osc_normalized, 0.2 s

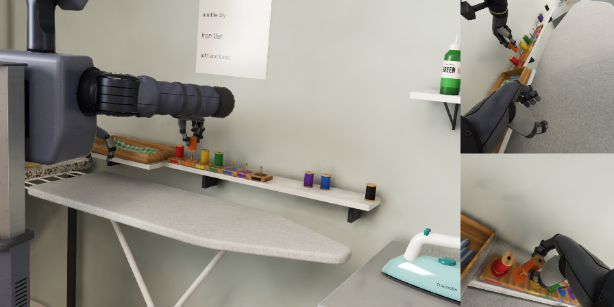R 670 -150 1061, 21 -10 -97, 91 -34 24, 25, tips 16 27 124, 24 66 125, 7 67 125, -10 42 56, -22 42 51. L 508 134 982, 5 -7 -100, -49 87 -9, 45, tips 15 -17 124, 21 -77 126, 4 -76 126, -13 -78 122, -28 -79 109. Base. Camera -1102 -988 1403, 92 35 -19, 37 -93 7

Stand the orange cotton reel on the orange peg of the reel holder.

[-0.002, -0.002, -0.053, 0.000, 0.000, 0.000, 0.79, 0.000, 0.000, 0.000, 0.000, 0.000, 0.000, 0.000, 0.000, 0.000, 0.000, 0.000, 0.000, 0.000, 0.000, 0.000, 0.000, 0.000, 0.000, 0.000, 0.000, 0.000, 0.07, 0.000, 0.000, 0.000, 0.000, 0.000, 0.000, 0.000, 0.000, 0.000, 0.000, 0.000, 0.000, 0.000, 0.000, 0.000, 0.000, 0.000, 0.000]
